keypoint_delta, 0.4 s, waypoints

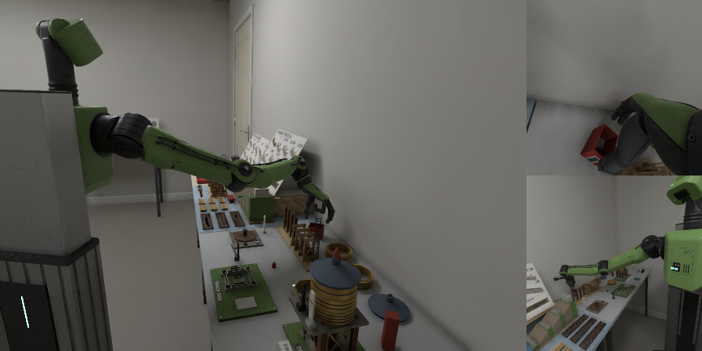R 226 448 1052, -6 98 -19, 93 -2 -38, 70, tips 15 4 125, 24 89 126, 6 89 125, -10 40 66. Base. Camera 524, 1 26 97, 100 -3 0

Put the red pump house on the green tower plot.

R498509496492498494500498490t500501500i501501500m500501500r501500499 B501500500
